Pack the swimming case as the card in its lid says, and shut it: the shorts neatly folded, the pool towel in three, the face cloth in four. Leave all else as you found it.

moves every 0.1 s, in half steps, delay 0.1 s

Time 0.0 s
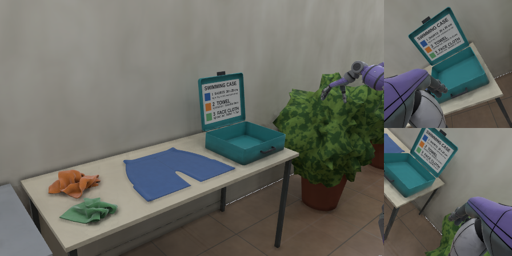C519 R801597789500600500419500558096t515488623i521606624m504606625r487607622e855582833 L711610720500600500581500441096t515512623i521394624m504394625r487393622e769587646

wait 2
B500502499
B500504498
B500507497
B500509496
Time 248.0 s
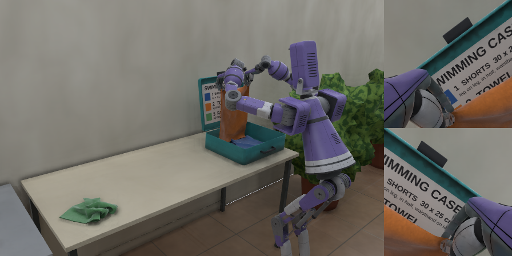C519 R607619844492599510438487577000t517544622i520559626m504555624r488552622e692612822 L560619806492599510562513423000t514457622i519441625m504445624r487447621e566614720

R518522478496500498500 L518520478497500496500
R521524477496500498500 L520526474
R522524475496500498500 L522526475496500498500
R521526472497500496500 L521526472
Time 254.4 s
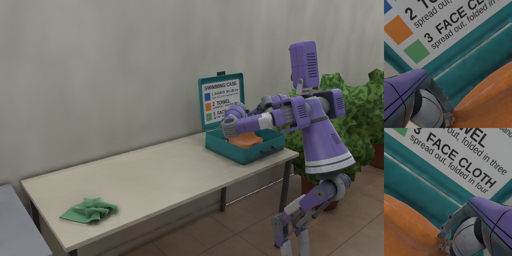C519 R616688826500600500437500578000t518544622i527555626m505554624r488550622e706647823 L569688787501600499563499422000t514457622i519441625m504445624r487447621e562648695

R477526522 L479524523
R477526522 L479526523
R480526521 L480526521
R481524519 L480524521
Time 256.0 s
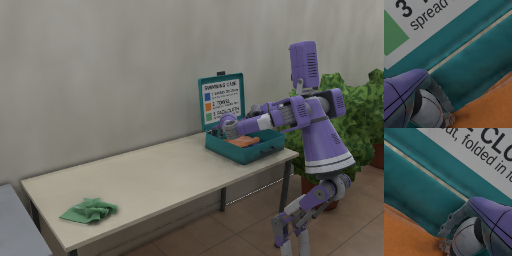C519 R602708841500600500437500578000t518544622i527555626m505554624r488550622e694654819 L556708802501600499563499422000t514457622i519441625m504445624r487447621e567655707

hold
R499508502 L497508501
R496514503 L496514503
R497510501t500518492i493486494m500495498r500502500 L499512502t503482492i501515494m501504498r500499500
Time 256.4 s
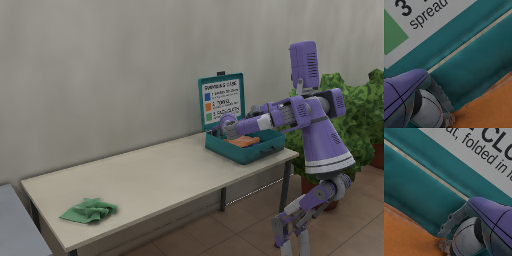C519 R602709841500600500437500578000t518544622i527555626m505554624r488550622e694654819 L556709802501600500563499422000t514457622i519441625m504445624r487447621e567655707

R501502498t498503499i494494498m499500500r500506500 L503504499t502497499i502506498m500499500r500495500
R504500497t497491502i494503500m499505501r500507500 L504500497t501508502i502500500m500496501r500493500
R504500497i497501499m500504501r500507500 L502498496t500510502i501499500m500496501r500494500
R502500496t498486502i497505499m500508501r500508500 L502500496t500513502i501496500m500493501r500494500
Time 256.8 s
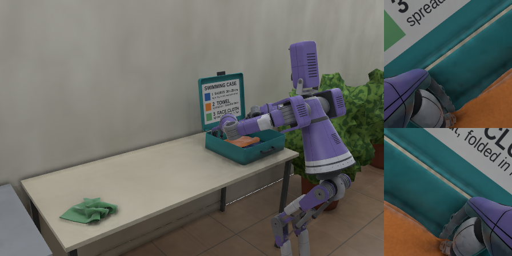C519 R602710841500600500437500578002t516540623i522558626m504557625r488556622e694655818 L556710802500600500563500422003t515460623i521442625m504442624r487442621e567656707

R502500496t499493501i499503499m500503500r500504500 L502500496t500507501i500497500m500497501r500497500
R504500497t500493500i499507500m500506500r500507500 L502500496t500505500i500495500m500495500r500495500
R504500497t501499500i500502501m500501500r500503500 L502500496t500501500i500497500m500498500r500497500
R502500496t501495500i500506501m500505500r500506500 L504500497t500504500i500495500m500495500r500495500
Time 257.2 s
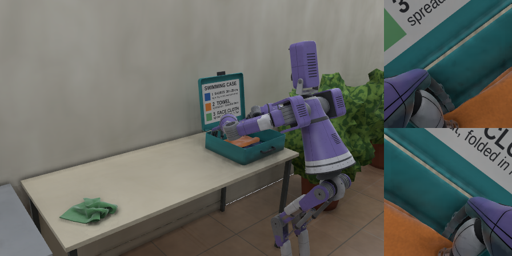C519 R603710840500600500437500578018t514530624i520563625m504563625r488563622e694655818 L556710801500600500563500422018t515470624i521437625m504437625r487436621e567656706

R502500496t500498500i501502500m500502500r500503500 L504500497t500502500i500498500m500498500r500498500
R502500496t500494500i500506500m500506500r500506500 L504500497t500505500i500495500m500495500r500495500
R502498496t500499500i500501500m500502500r500501500 L504498497t500502500i500498500m500498500r500498500
R502484496t500496500i500504500m500504500r500504500 L502484496t500504500i500496500m500496500r500496500
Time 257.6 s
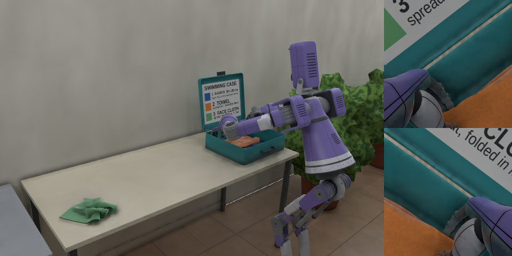C519 R603710840500600500437500578027t515526624i521568626m504568625r488569622e695655818 L557710800500600500563499422026t515474624i521433625m504432625r487432621e567656706

R504468497t500498500i500501500m500502500r500501500 L502468496m500498500
R505460496t500496500i500503500m500503500r500503500 L504460497t500503500i500497500m500497500r500497500e488478496
R505462496t500498500e503478511 L502462496t500502500r500498500
R504462497t500497500i500503500m500502500r500503500 L502462496t500502500i500498500m500498500r500498500
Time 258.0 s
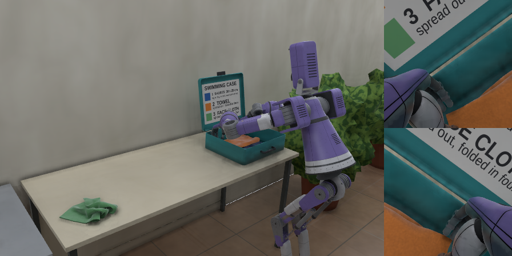C519 R604704839500600500437500578032t515523624i521570626m504571625r488571622e696653820 L558704799500600500563500422033t515477624i521429625m504429625r487429621e566654705

R503460495m500502500 L505460496t500503500i500498500m500498500r500498500
R514460482t500496500i500504500m500504500r500504500 L516458486t500504500i500496500m500497500r500497500
R525454473t500498500i500502500m500502500r500502500 L526454475t500503500i500498500
R533454467t500495500i500505500m500505500r500505500 L532454469t500505500i500496500m500495500r500495500
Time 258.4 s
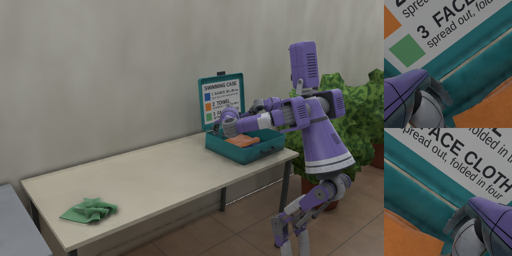C519 R606695836500600500437500578039t515520624i521574626m504574625r488575622e697649821 L560695797500600500563500422039t515480624i521426625m504426625r487426621e564650703

R533454465t500498500i500502500m500502500r500501500 L532454469t500502500i500498500m500498500r500498500
R532454465t500494500i500505500m500505500r500505500 L532454469t500505500i500495500m500495500r500495500
R531454466t500498500i500501500m500501500r500501500e520476508 L531454471t500502500i500498500m500498500r500498500
R533454467t500494500i500506500m500506500r500506500 L532454472t500506500i500494500m500494500r500494500
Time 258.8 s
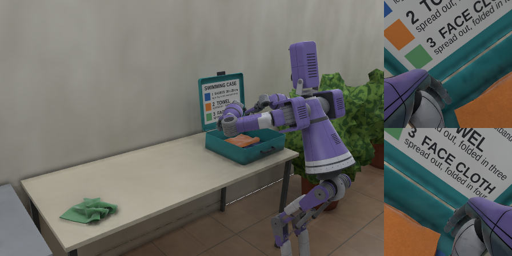C519 R613685829499600500437499578047t514516624i521578626m504578626r488578622e703646823 L567685791500600500563500422047t515484624i521422625m504422625r487421622e562647699

R533454467t501498500i500502500m500502500r500502500 L533454470t500502500i500498500m500498500r500498500
R531458466t501495500i500505500m500505500r500505500 L532458469t500505500i500495500m500496500r500496500
R531460466t500498500i500501500m500501500r500502500 L532460469t500502500i500498500m500499500r500498500
R531462466t500496500i500503500m500503500r500503500 L530464468t500503500i500497500m500497500r500497500
